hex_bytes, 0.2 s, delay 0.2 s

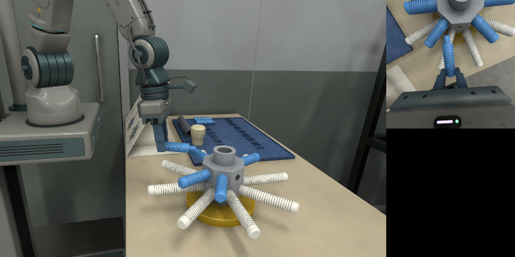R -67 255 603, 13 99 0, -14 1 -99, 23. Base. Camera 391, 1 33 94, 100 -4 0

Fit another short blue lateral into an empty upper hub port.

853848861800800800FED800800800
